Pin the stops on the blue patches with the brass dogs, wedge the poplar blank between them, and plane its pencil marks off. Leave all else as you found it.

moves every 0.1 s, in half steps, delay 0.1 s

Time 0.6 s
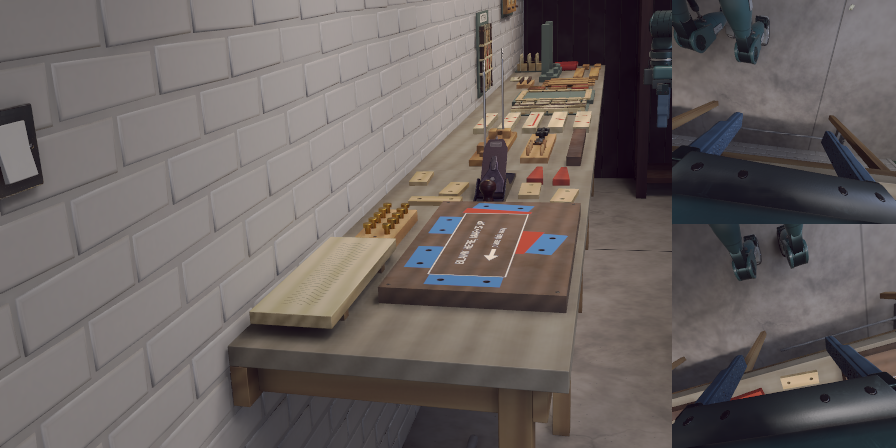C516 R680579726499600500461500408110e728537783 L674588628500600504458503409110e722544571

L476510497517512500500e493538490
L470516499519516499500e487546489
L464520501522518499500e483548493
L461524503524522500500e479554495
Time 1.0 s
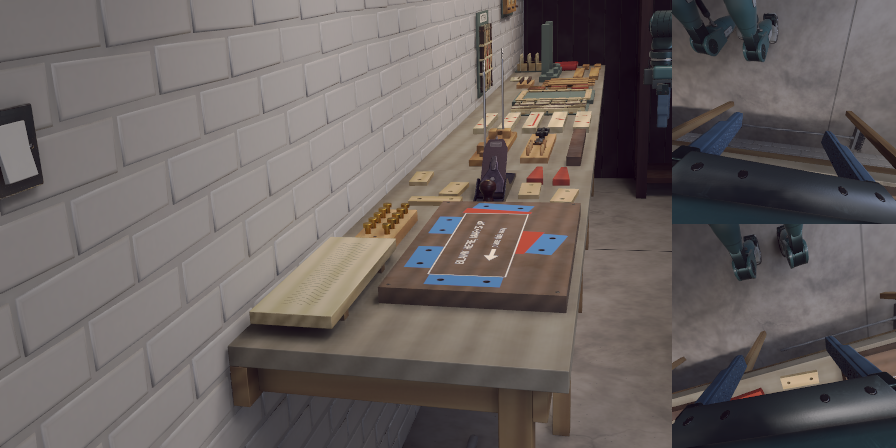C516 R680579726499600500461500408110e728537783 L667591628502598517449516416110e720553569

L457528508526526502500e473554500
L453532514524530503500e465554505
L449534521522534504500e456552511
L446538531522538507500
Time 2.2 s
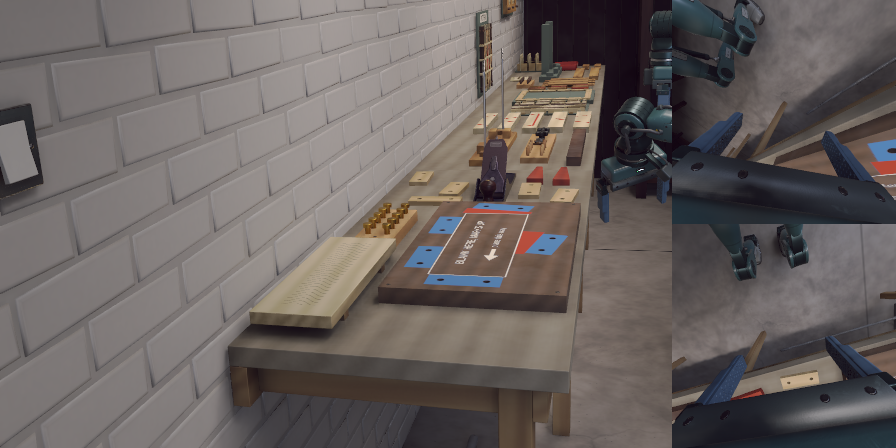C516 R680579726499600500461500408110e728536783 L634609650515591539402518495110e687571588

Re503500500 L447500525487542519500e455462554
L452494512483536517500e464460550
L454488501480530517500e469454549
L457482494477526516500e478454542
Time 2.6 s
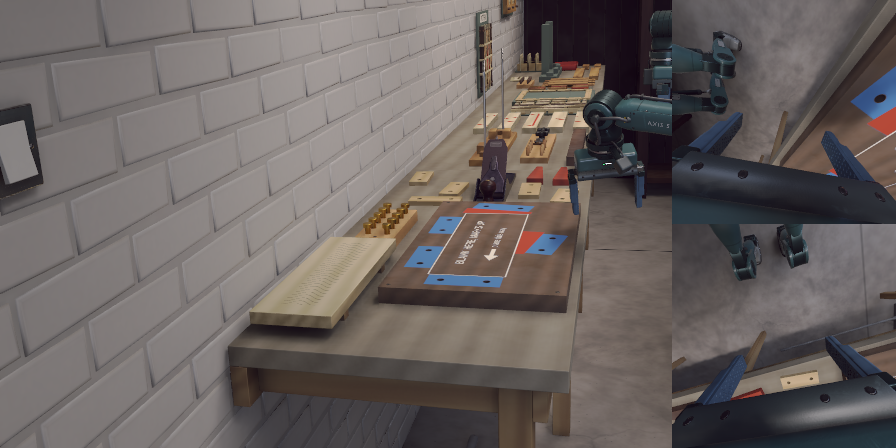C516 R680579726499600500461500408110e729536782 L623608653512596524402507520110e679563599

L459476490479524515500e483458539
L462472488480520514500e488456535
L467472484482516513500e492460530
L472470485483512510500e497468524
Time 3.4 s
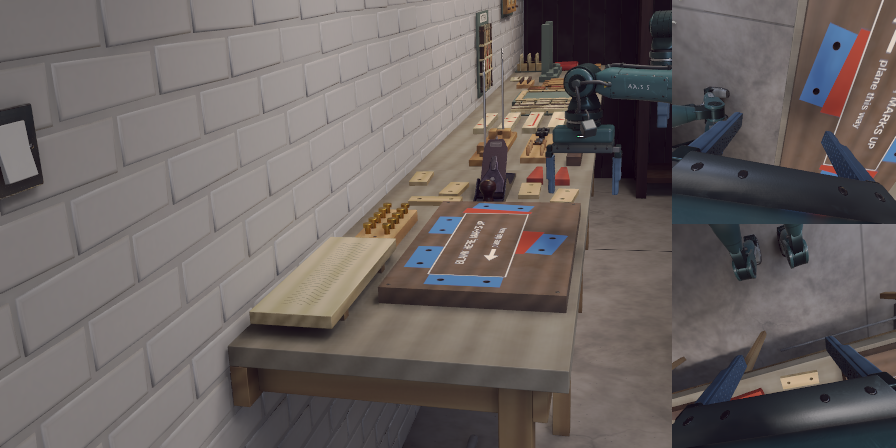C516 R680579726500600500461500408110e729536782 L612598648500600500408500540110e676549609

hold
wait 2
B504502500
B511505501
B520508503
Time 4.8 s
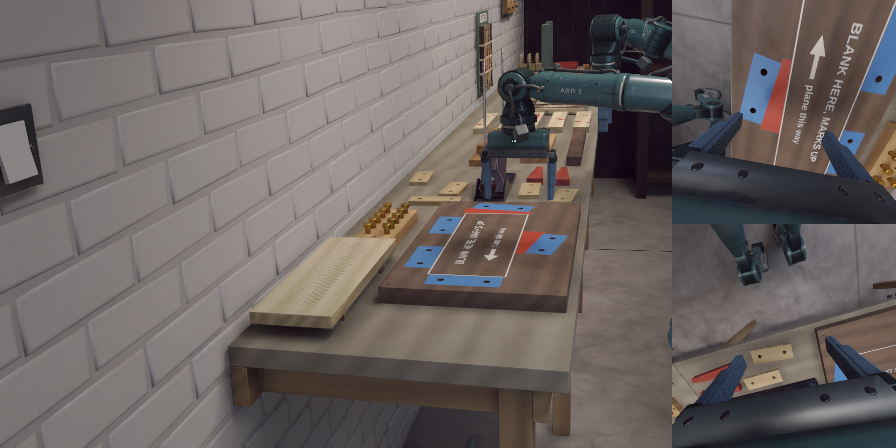C516 R635579722499600500465500406110e681536780 L569598642500600500407500536110e634549605

B566528508
B566528509
B565528509
B563527508
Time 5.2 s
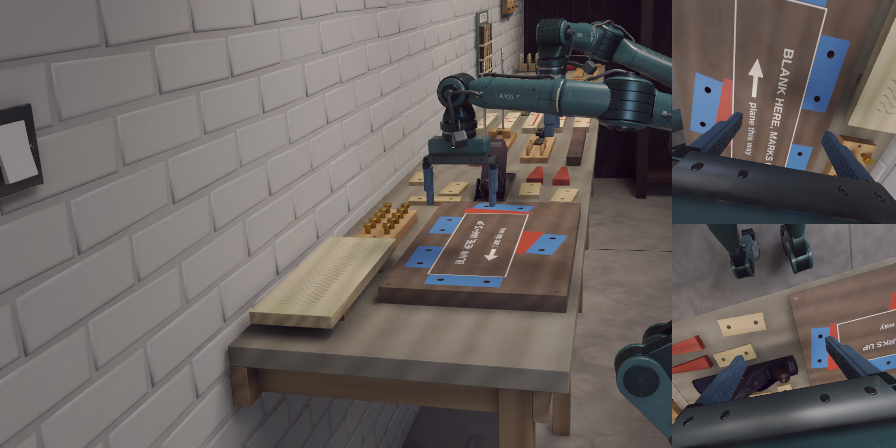C516 R608579719499600500467500406110e648536777 L544598637500600500406500534110e606549602

B559525507
B554523507
B548520506
B542518505
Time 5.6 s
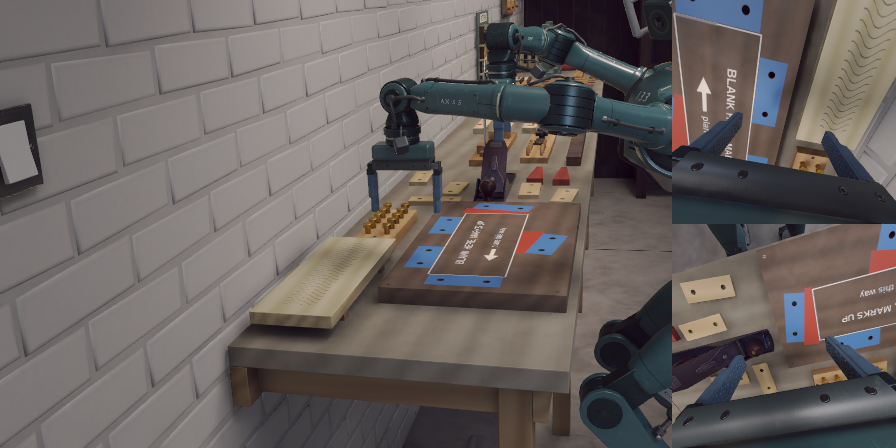C516 R578579715500600500469500405110e621536775 L516598631500600500405500532110e583549598

B535515504
B527511504
B518507503
B510504501
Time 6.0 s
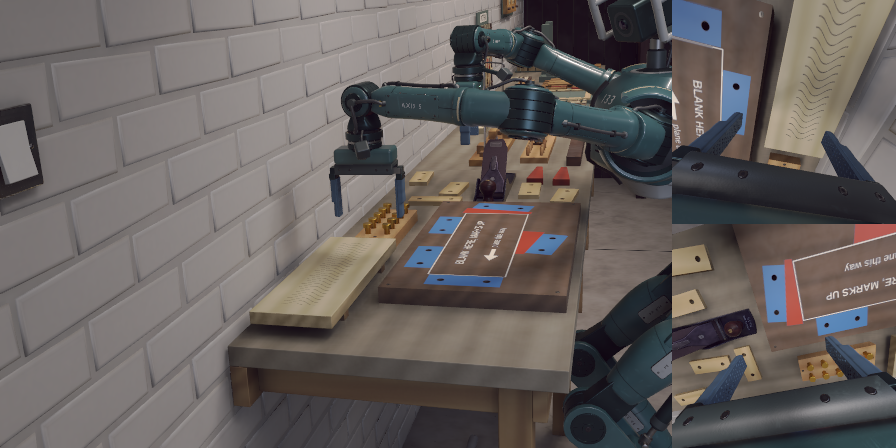C516 R564579713500600500470500405110e607536773 L503598629500600500405500531110e571549596

hold
hold
hold
hold
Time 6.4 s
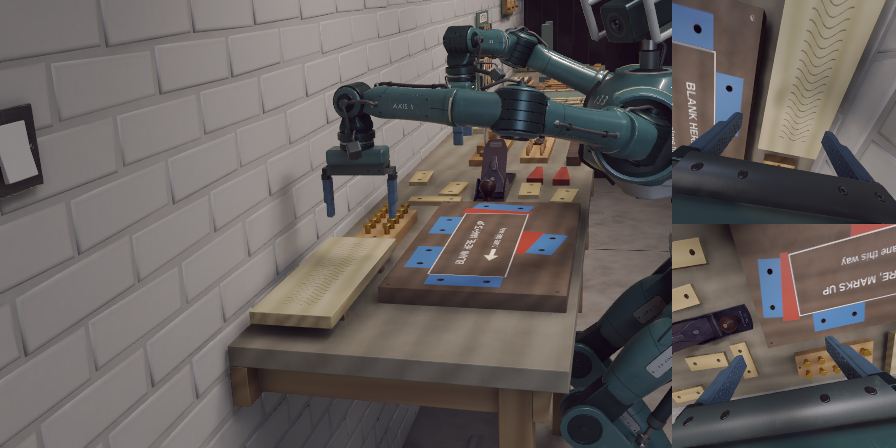C516 R564579713500600500470500405110e607536773 L503598629500600500405500531110e570549596

hold
R496512540500516500460
R491524580500532500500
R487532610500544500500
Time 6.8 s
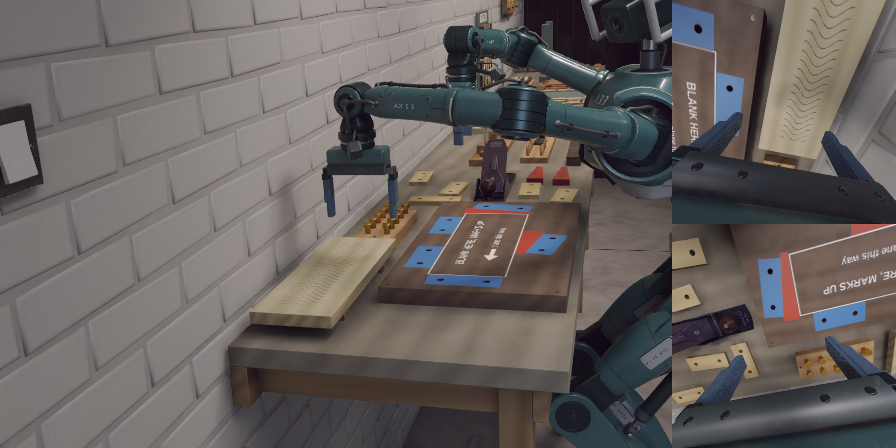C516 R563582721499600500460500408098e609538779 L503598628500600500405500531110e570549596

R486534615500546500500
R487534620500548500500
R488534621500548500500e543518560
R488536621502550499500e543518553
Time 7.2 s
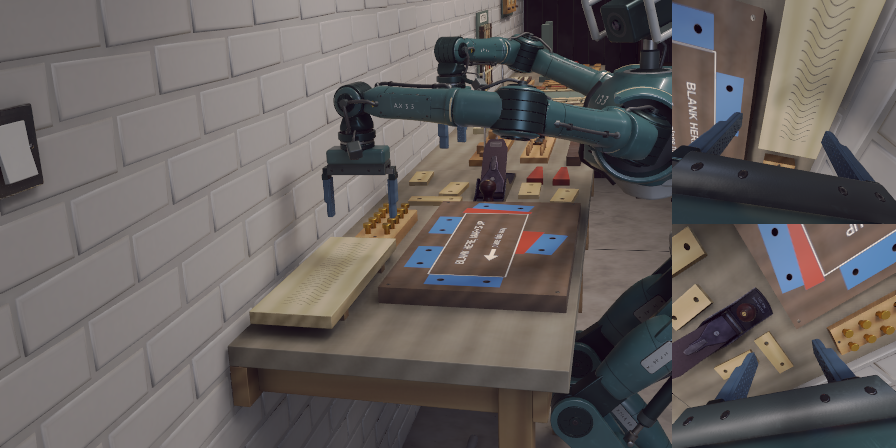C516 R560588742499600500434499424070e617543793 L503598629500600500405500531110e570549596

R485536621502550499500e541520547
R485536621500548500500
R487534620500548500500
R488534621502548499500
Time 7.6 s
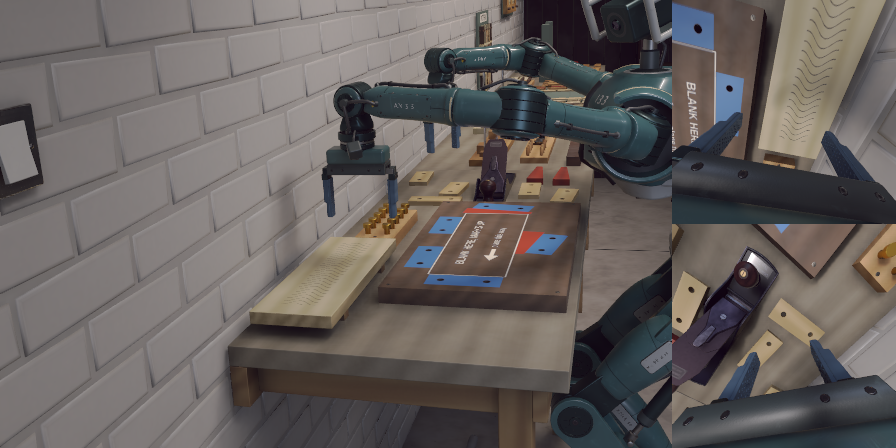C516 R557595768500600499412499452070e625547802 L503598629500600500405500531110e570549596

R487536620503548500500
R487536620501548502500
R485536621501548502500
R485534621502548499500
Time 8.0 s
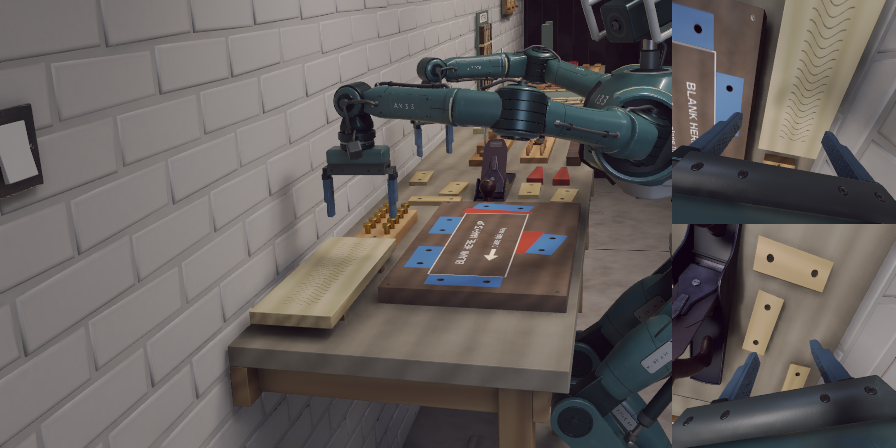C516 R554604796500600499400500490070e628553806 L503598629500600500405500531110e570549596

R487534617502548499500e489518498
R489532609500544500500e485514493
R488526594501538502500
R492516557503522500500
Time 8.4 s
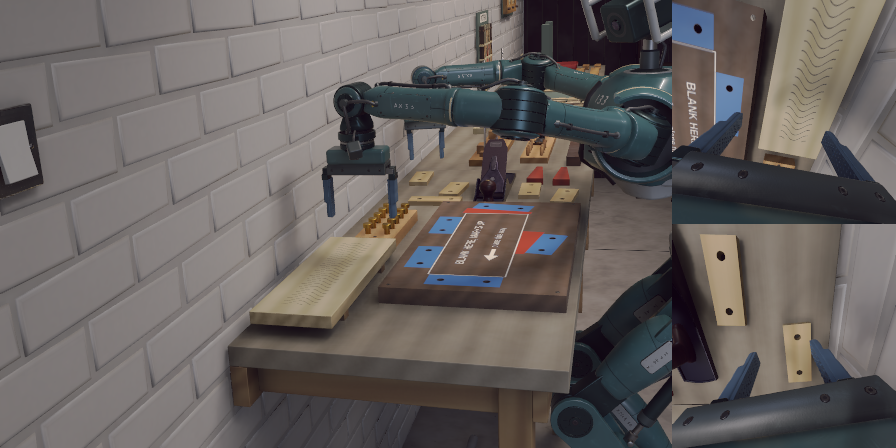C516 R552610819500600499403500522070e625557805 L503598629500600500405500531110e570549596

R497506520503508500500
hold
hold
hold
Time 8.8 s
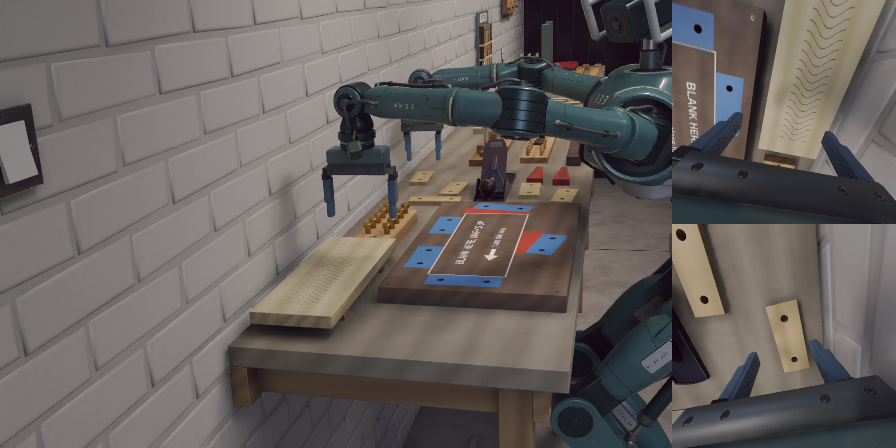C516 R552611822500600500403500526070e624557805 L503598629500600500405500531110e570549596

R494516502
R490534507
R490552510
R493558507498498501500
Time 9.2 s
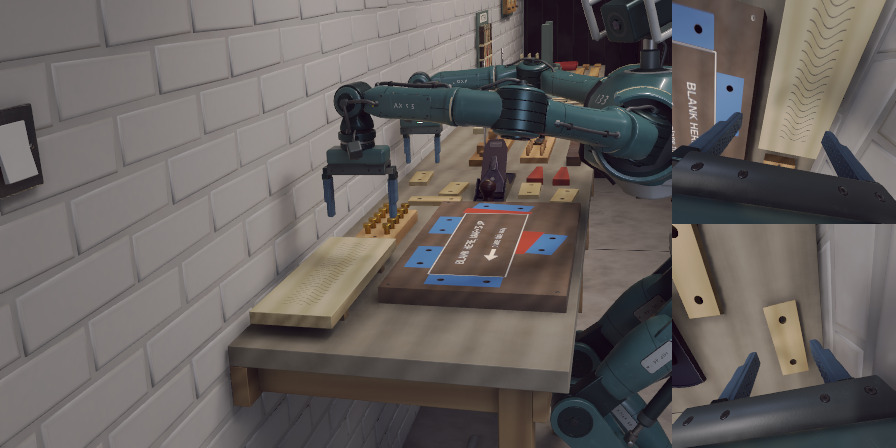C516 R550616823500600500403500526070e622560804 L503598629500600500405500531110e570549596

R495550503
R498534501
R499516498
hold
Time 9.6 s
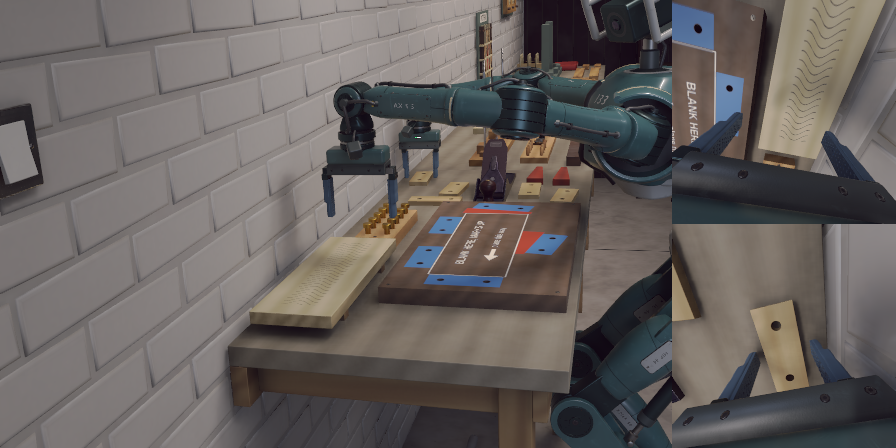C516 R549625823500600499403500525070e621564804 L503598629500600500405500531110e570549596

R500500500
hold
R500500500500500500468
hold
hold
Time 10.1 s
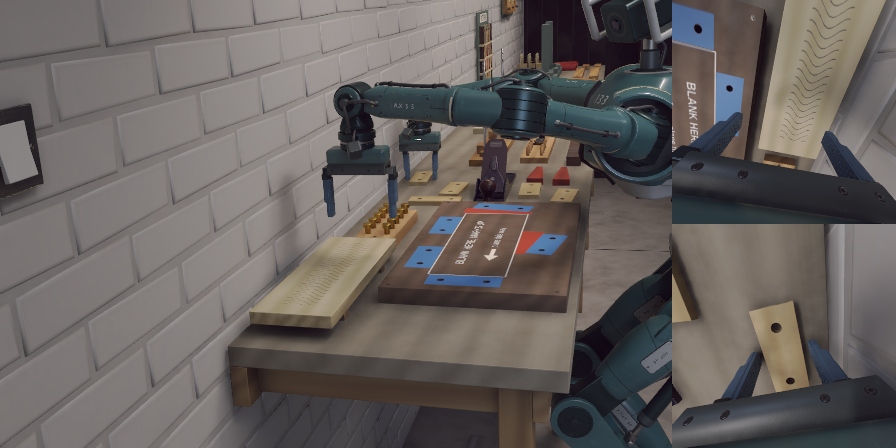C516 R549625823500600500403500525057e622564804 L503598629500600500405500531110e570549596

hold
hold
hold
R500494500
R500466500
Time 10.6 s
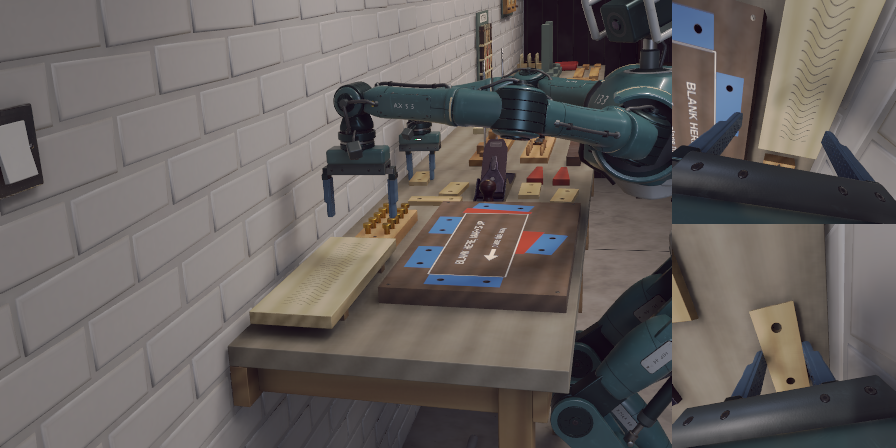C516 R549625823500600500403500525049e622564804 L503598629500600500405500531110e570549596

R500434497
R504414475500492500500
R512414448500482500500
R521438412500468500500
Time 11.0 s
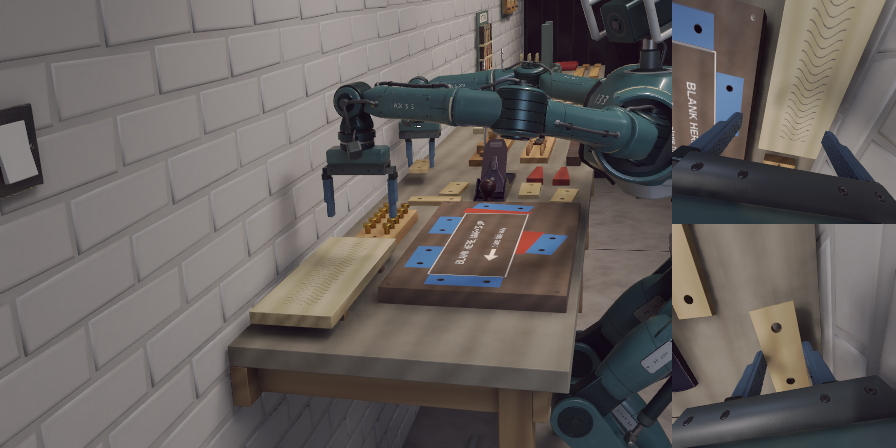C516 R550612820499600500402500521049e624557805 L503598629500600500405500531110e570549596

R528464384499460498500
R531482370499456498500e524478510
R530486369499454498500e513476501
R530488369499454498500e502484496
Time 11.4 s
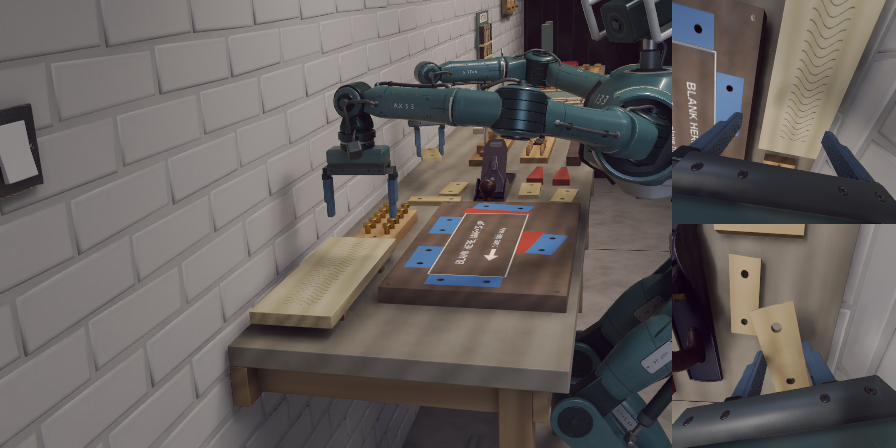C516 R556604796500600500400500493049e630551807 L503598629500600500405500531110e570549596

R530490366499454498500e490488490
R530494366497454500500e481488484
R530498366497454500500
R530502366497454500500
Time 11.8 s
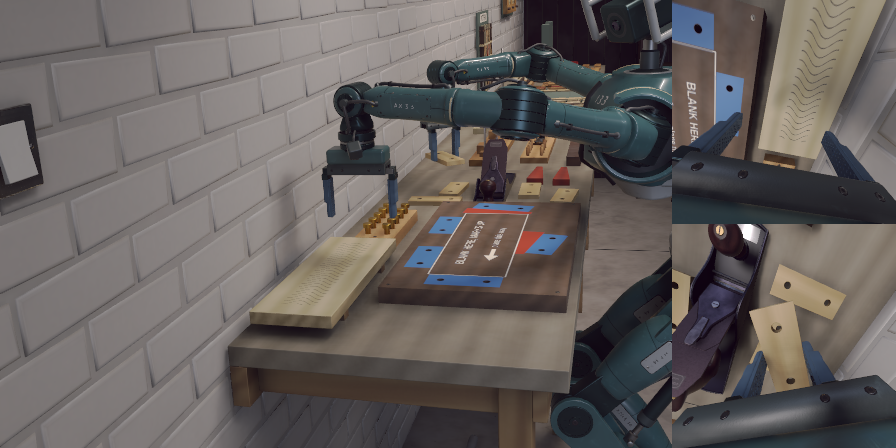C516 R563602765500600500410500456049e627549804 L503598629500600500405500531110e570549596

R530508369499456498500
R531514370499456498500
R531518370499454498500e447494449
R531524370497454500500e446492440
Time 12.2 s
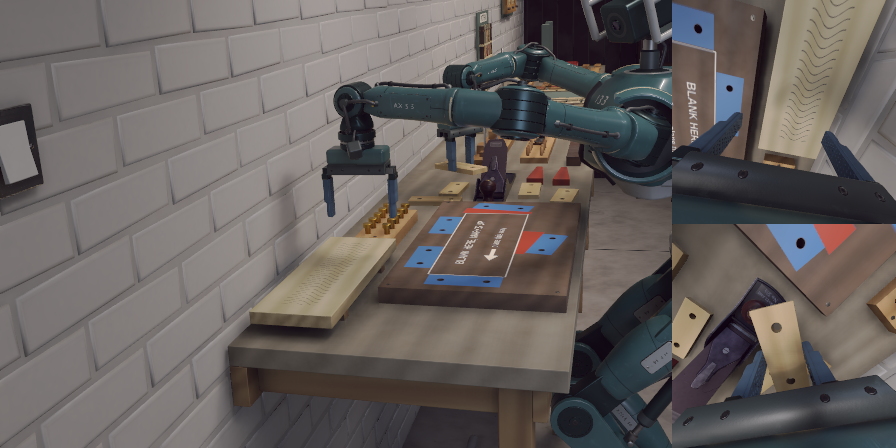C516 R568604742500600501426500433049e617548795 L503598629500600500405500531110e570549596

R529528374498456501500e444500434
R525528397500464500500e451508441
R519522423500474500500e464508452
R509512457497486500500e482504474
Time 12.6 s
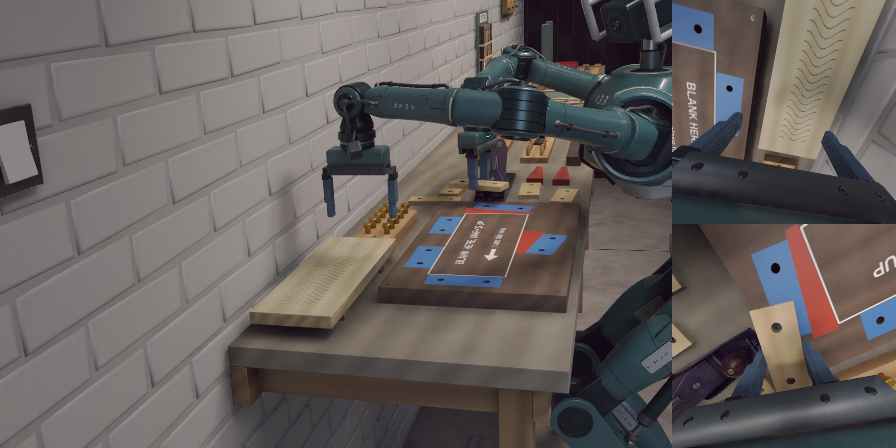C516 R574610718500600501449501414049e606548783 L503598629500600500405500531110e570549596

R503504483
hold
hold
hold
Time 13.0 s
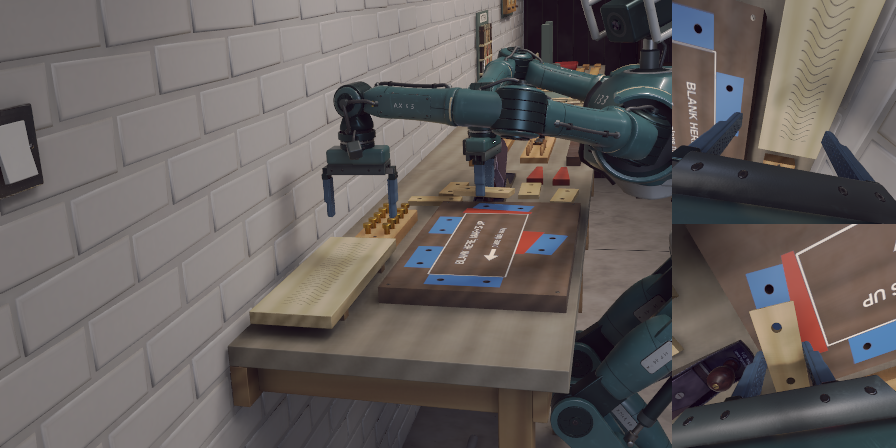C516 R575611714500600500452500412049e606548782 L503598629500600500405500531110e570549596

R524508488
R545518478
R550522474500498500500
R539522479
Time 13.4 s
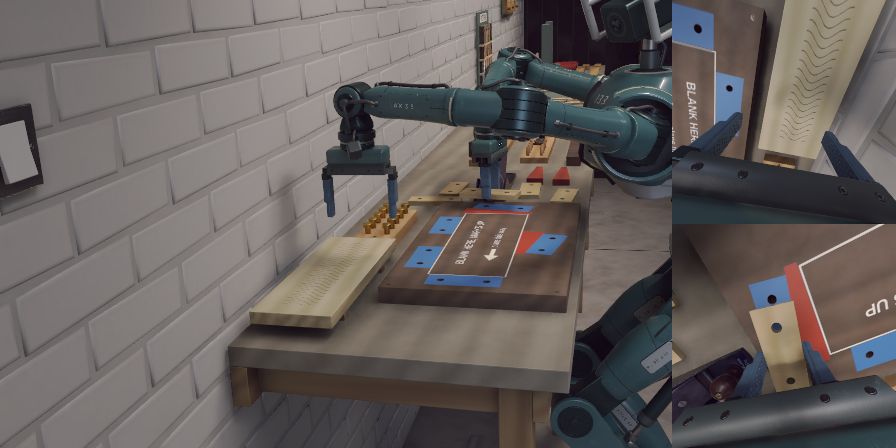C516 R581613711500600500452500412049e605549781 L503598629500600500405500531110e570549596

R522522489
R509522496
R503514500
hold
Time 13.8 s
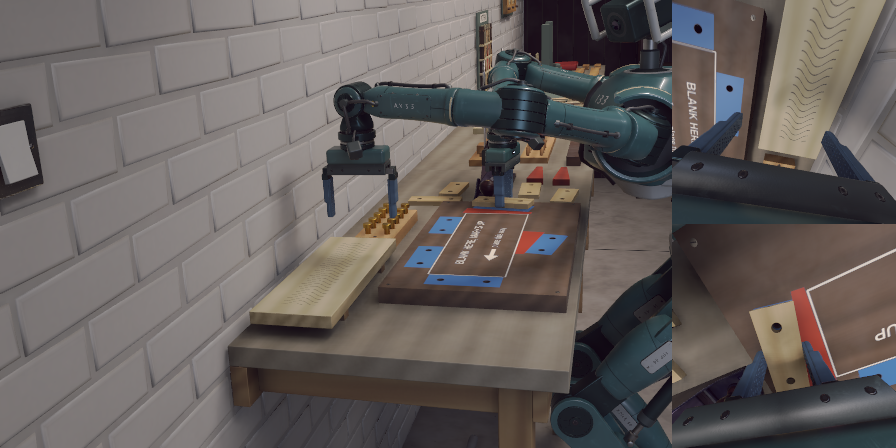C516 R585618709500600500453500412049e604550780 L503598629500600500405500531110e570549596

hold
R498500501500500500521
hold
hold
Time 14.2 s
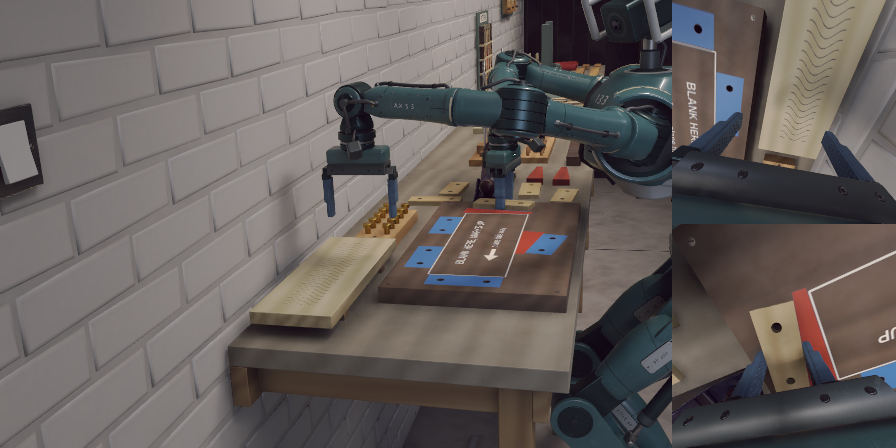C516 R585618709500600500453500412055e604550780 L503598629500600500405500531110e570549596

hold
hold
hold
R500484500
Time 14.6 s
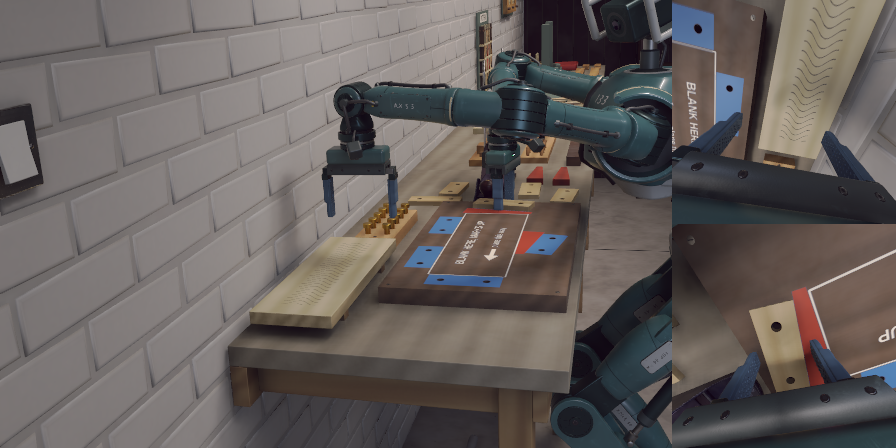C516 R585618709500600500453500412070e604550780 L503598629500600500405500531110e570549596

R500454500
R489436520500514500500
R469440554500538500500
R458458586502560499500
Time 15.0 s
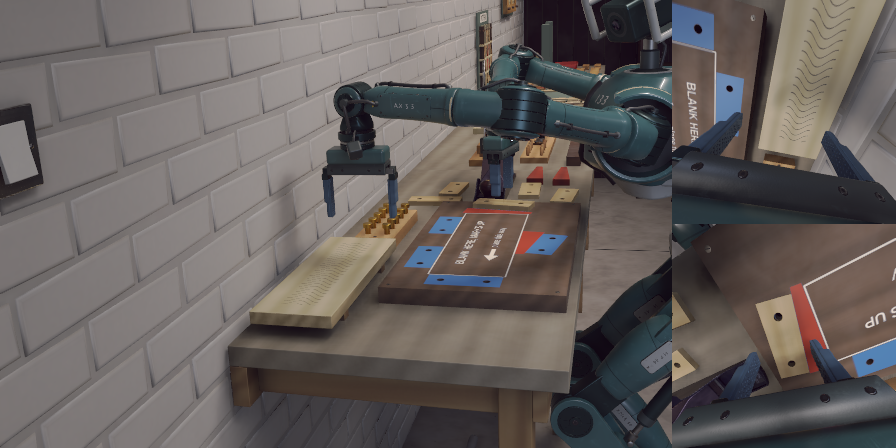C516 R582607714500600500442500418070e608546784 L503598629500600500405500531110e570549596

R456476604502572499500e550486557
R459486612500576500500
R460490614501578502500
R463492614503578500500
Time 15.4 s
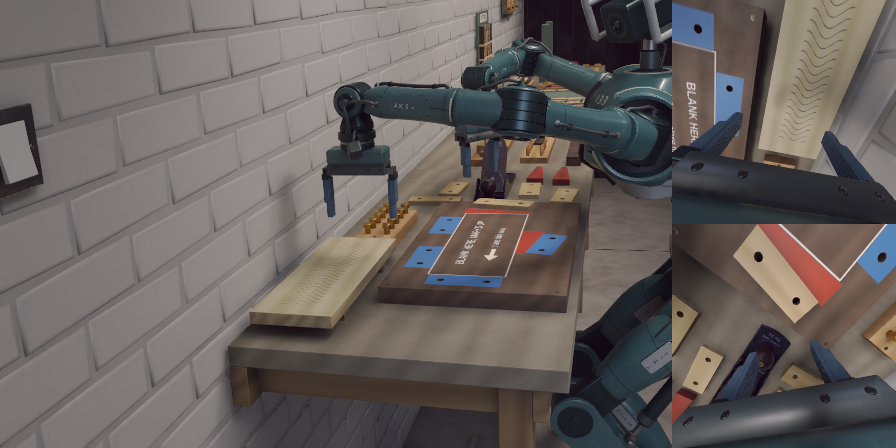C516 R573603737500600499408500460070e619545796 L503598629500600500405500531110e570549596

R465492613502578499500
R469492615502578499500
R473494615501578502500e541500530
R477496617501578502500e538500527
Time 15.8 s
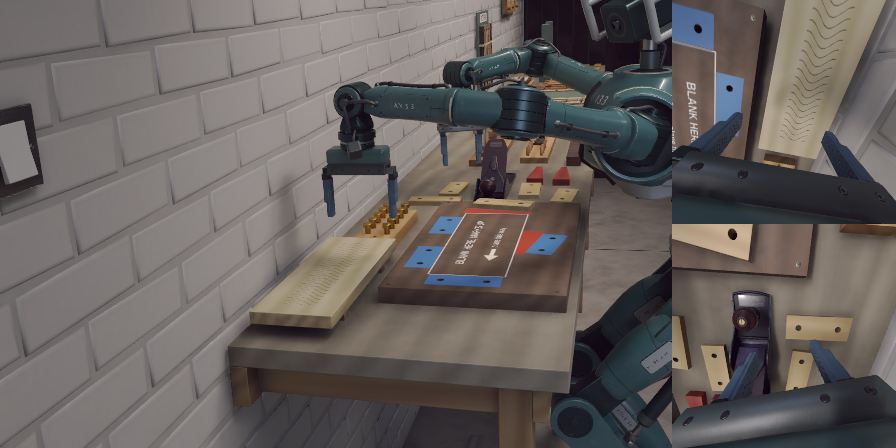C516 R567601761500600499401500516070e628546804 L503598629500600500405500531110e570549596

R480500614503576500500e533504523
R486502615502576499500e529508521
R492504613502578499500e528510519
R498506614501578502500e531510520
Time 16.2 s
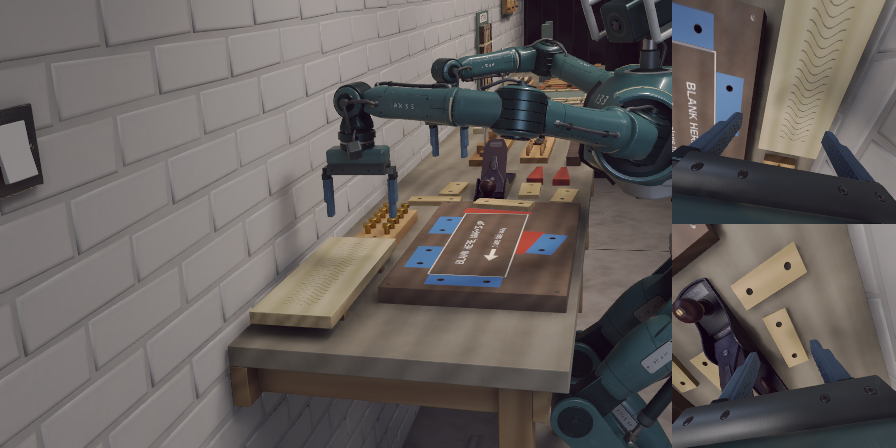C516 R564602785501600499426501567070e634547808 L503598629500600500405500531110e570549596

R504510617503576500500e530510518
R512514617503576500500e529510516
R517518618503578500500
R524520618501578502500
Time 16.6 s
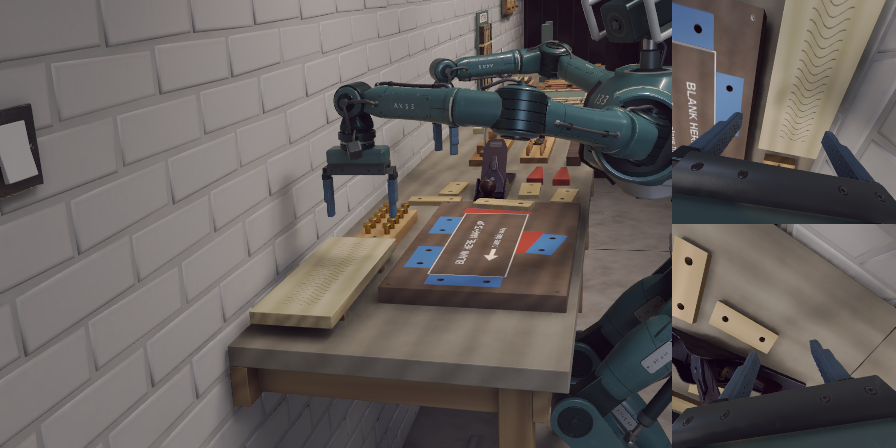C516 R566604810500600500473500596070e641550812 L503598629500600500405500531110e570549596

R532524617500576500500
R536524607500568500500
R534522586503556500500
R525516556503536500500
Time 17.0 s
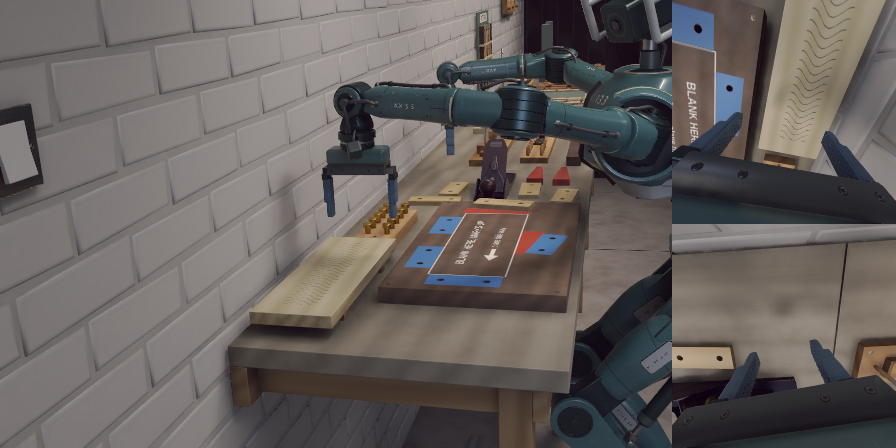C516 R574610833500600500526500597070e646554815 L503598629500600500405500531110e570549596

R513508525
hold
R499500498500500500500
hold
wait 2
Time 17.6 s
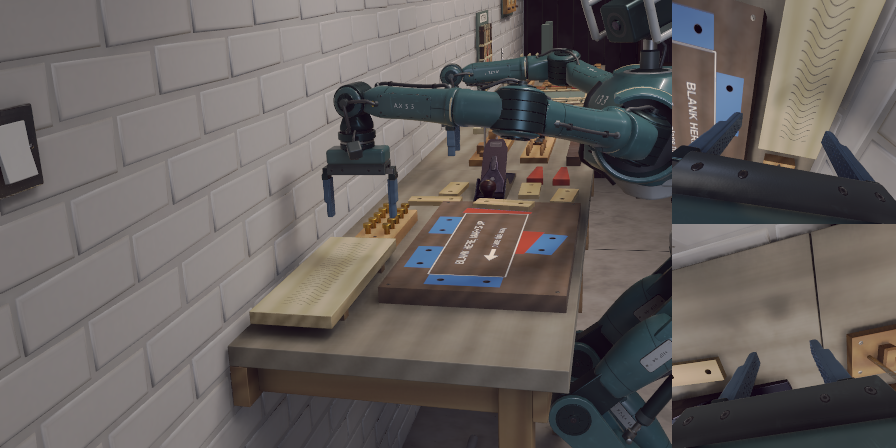C516 R574610835500600500529500596070e647554816 L503598629500600500405500531110e570549596

B500503500
B499508500
B499512500
B500516500
B500520500
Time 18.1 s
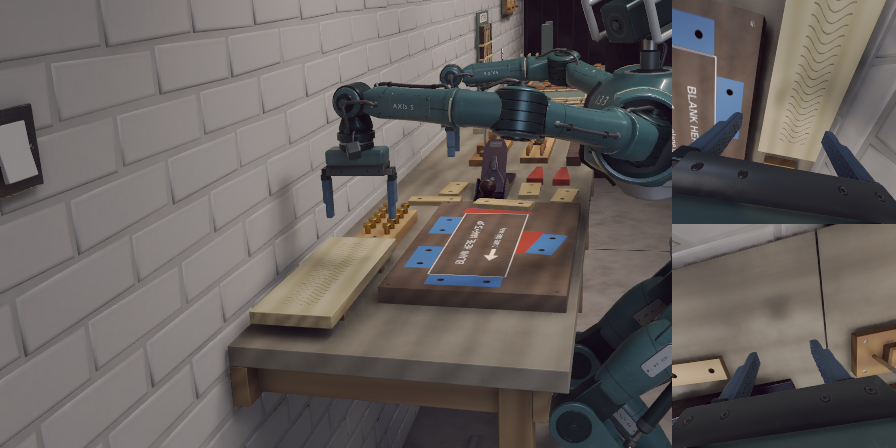C516 R574610831500600500529500596070e646554811 L502598625500600500405500531110e569549592

R500500500 B500523500
B499526500
B500529500
B500532500
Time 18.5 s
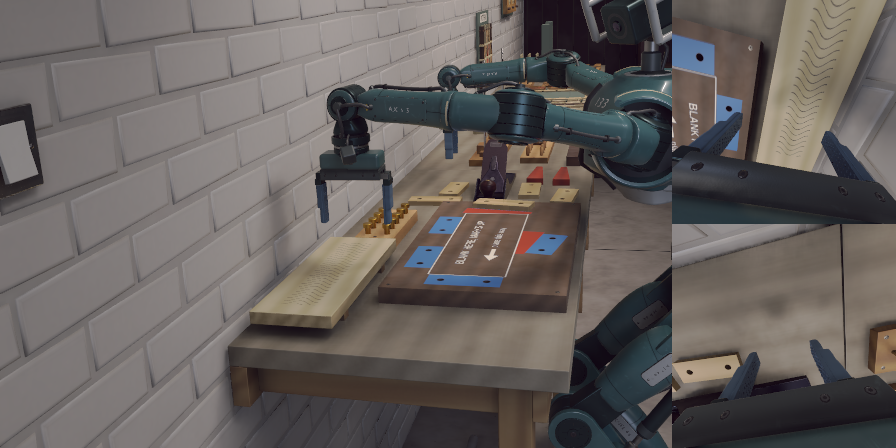C516 R571610822500600500529500596070e643554801 L499598616500600500405500531110e565549582

B500534501
B499536501
B499538500
B499539500
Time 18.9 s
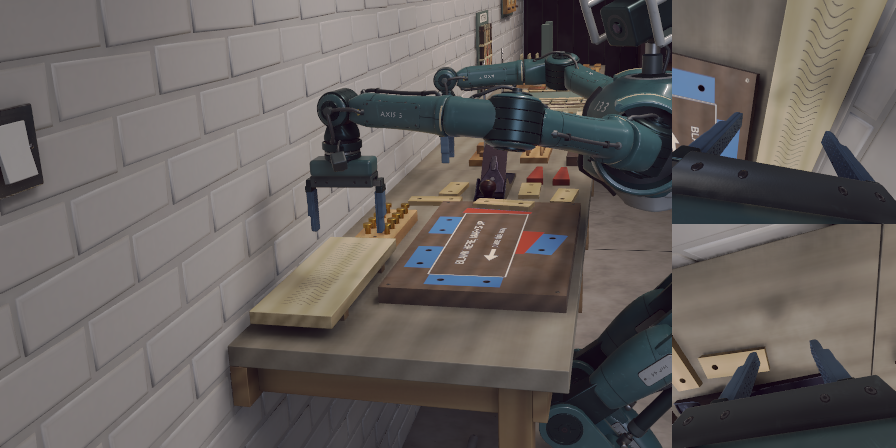C516 R566610807500600500529500596070e638554787 L495598601500600500405500530110e561549567

B499539500
B499540500
B500540500
B500539501
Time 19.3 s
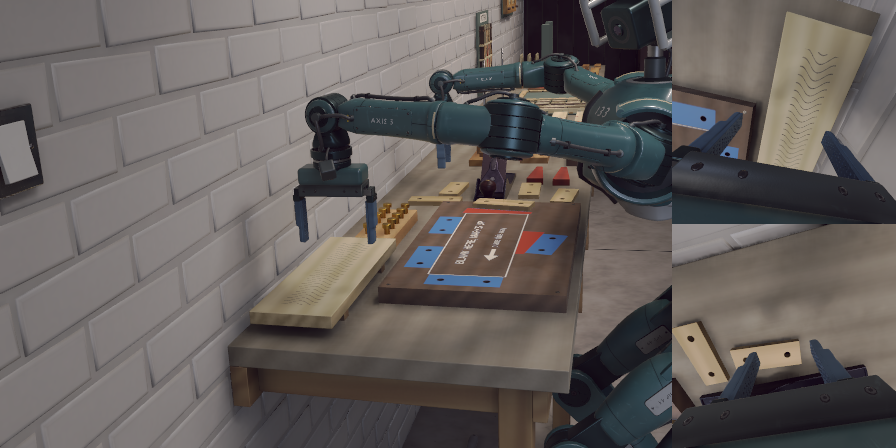C516 R561610791500600500529500596070e633554771 L490598585500600500405500531110e556549551

B500538501
B499537500
B499535500
B499533500
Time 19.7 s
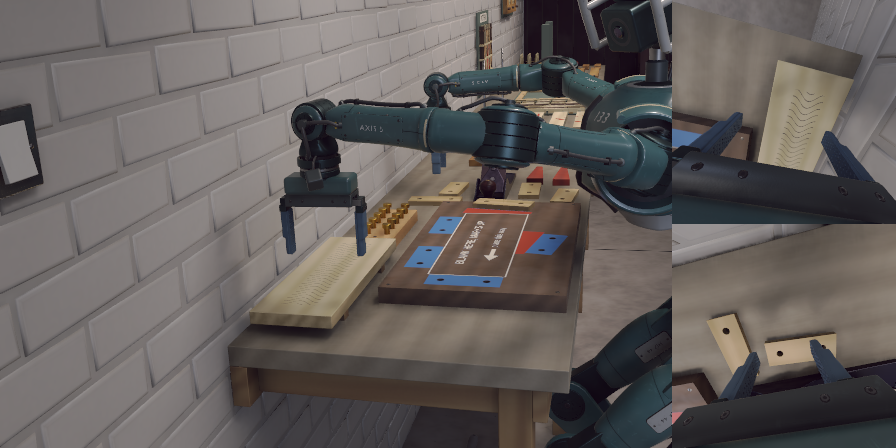C516 R556610776500600500529500596070e628554756 L485598570500600500405500530110e552549536

B500530500
B500527500
B500524500
B499521500
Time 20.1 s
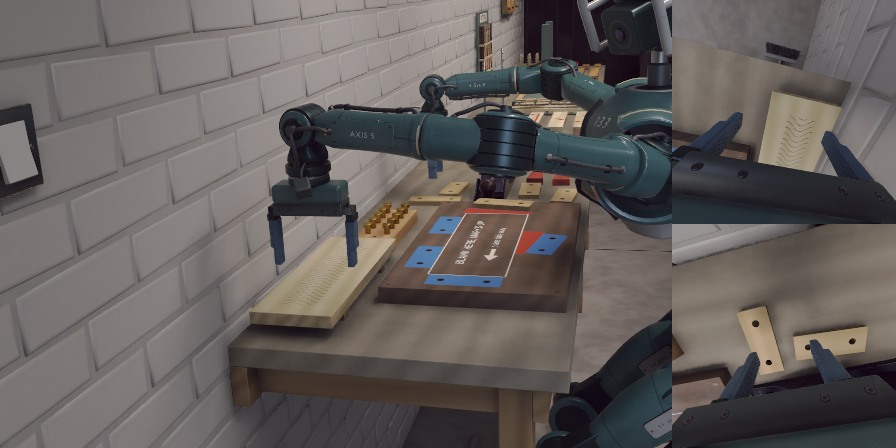C516 R553610764500600500529500596070e625554744 L482598558500600500405500530110e548549525

B500517500
B500513501
B500509501
B500505500
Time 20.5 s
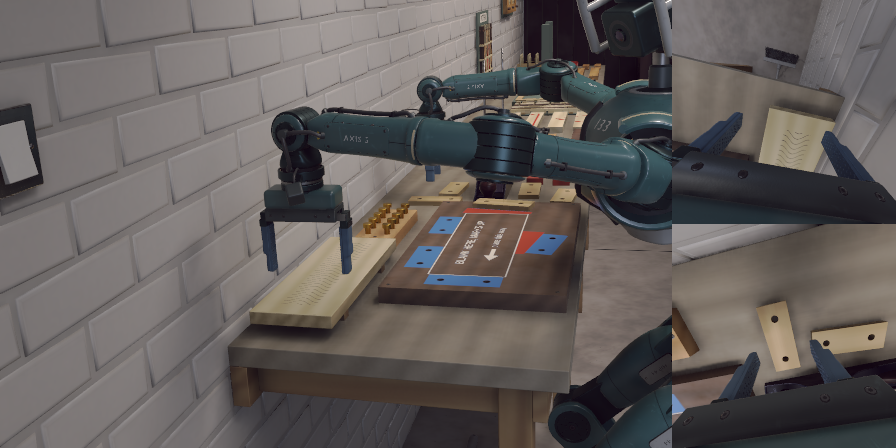C516 R550610757500600500529500596070e623554739 L480598551500600500405500530110e547549519

hold
hold
hold
hold
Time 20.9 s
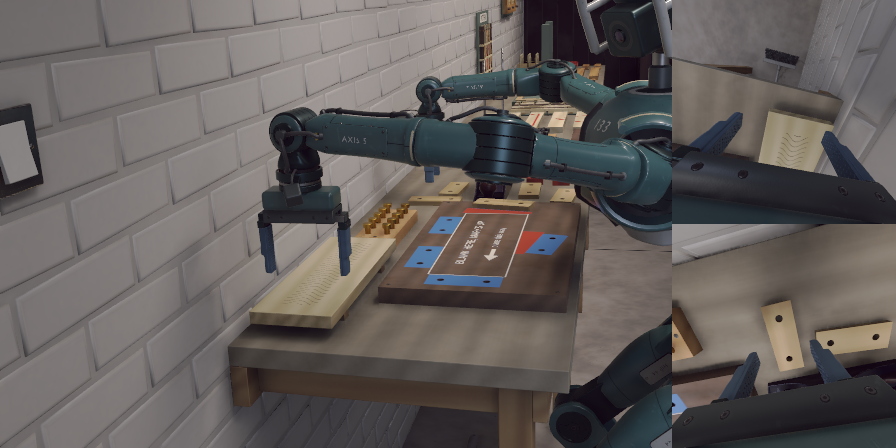C516 R550610757500600500529500596070e623554738 L479598551500600500405500530110e547549519

R502518499
R504538499
R506558501
R506564501
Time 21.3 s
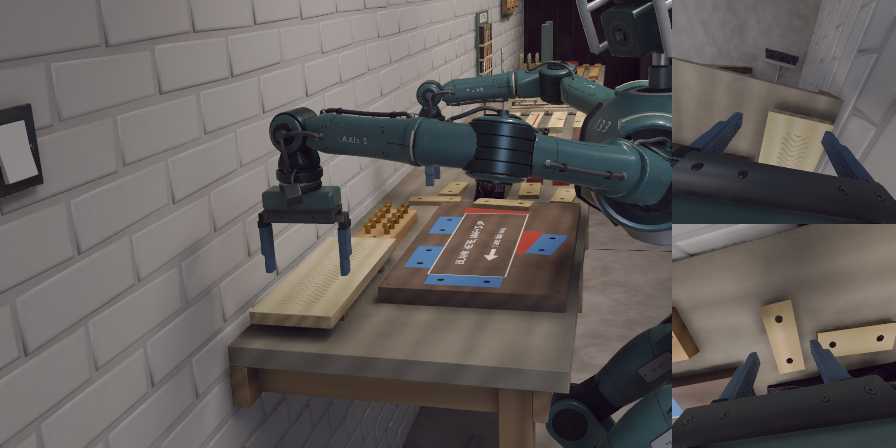C516 R551617757500600500529500596070e623557739 L479598551500600500405500530110e547549519

R502554499500498500500
R502538499
R500518500
R500506500
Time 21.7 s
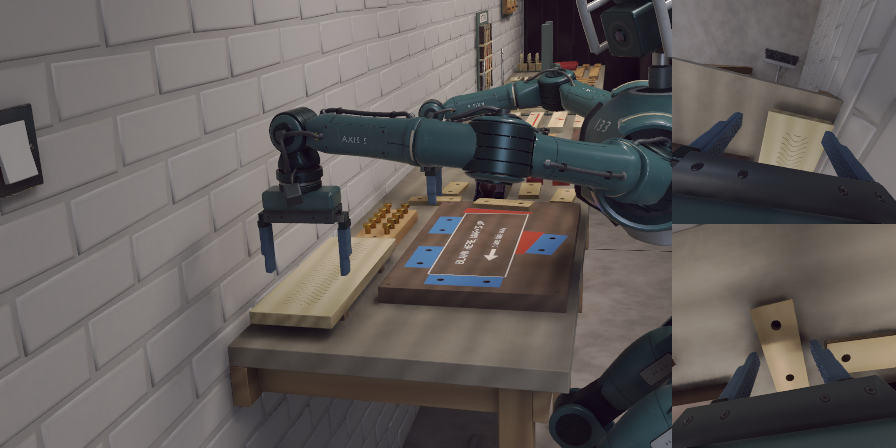C516 R551626757500600500528500596070e623560739 L479598551500600500405500530110e547549519

hold
hold
R500500500500500500468
hold
hold
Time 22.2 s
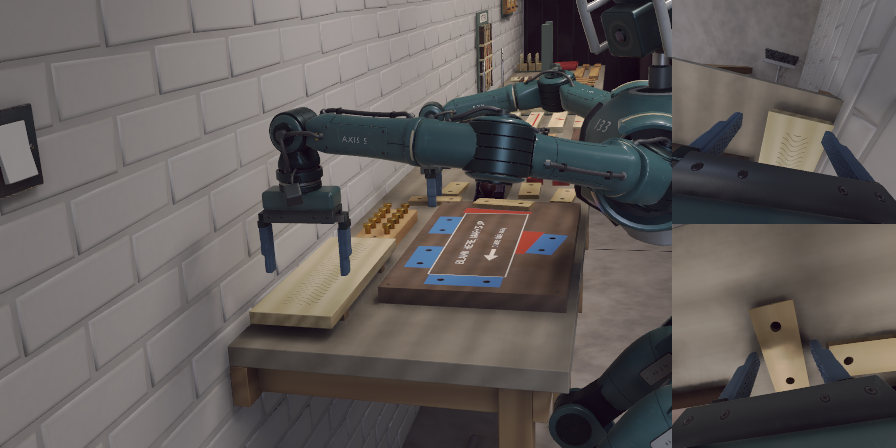C516 R551626757500600500528500596065e623560739 L479598551500600500405500530110e547549519

hold
hold
hold
R500482500
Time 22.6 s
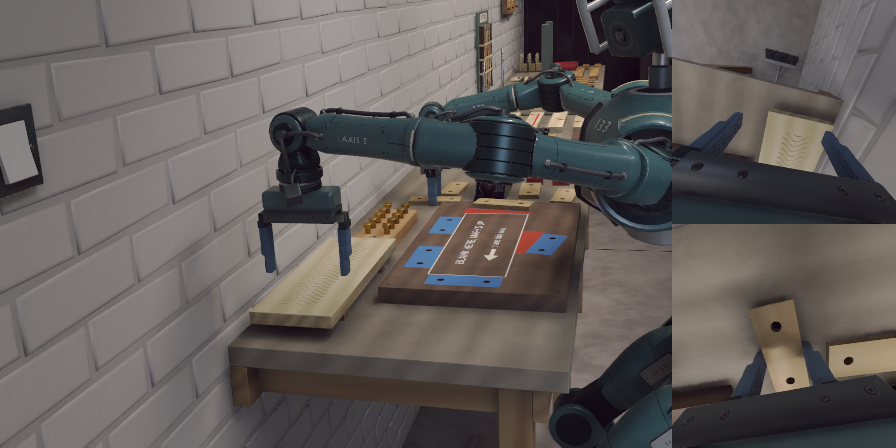C516 R551626757500600500528500596049e623560739 L479598551500600500405500530110e547549519

R500450500
R496424483
R488416455
R478436420e490466490
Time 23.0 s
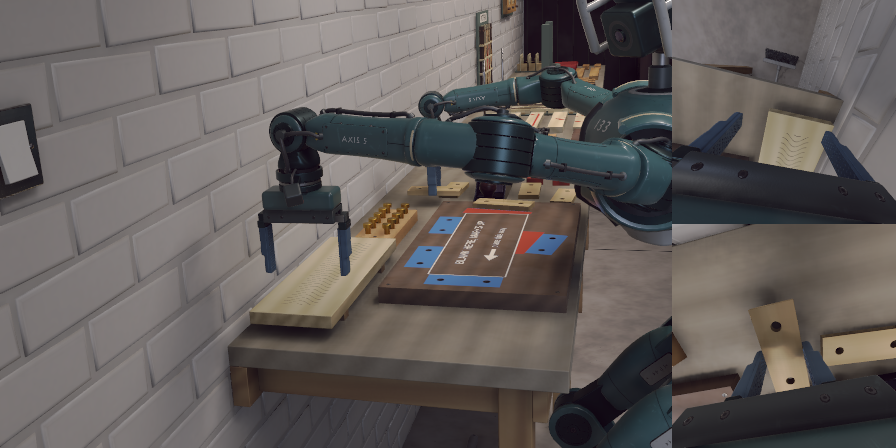C516 R551615755500600500528500596049e624556739 L479598551500600500405500530110e547549519

R474470391e482472488
R477496374e477484489
R481502366500502500500e476486487
R489502366e472484485
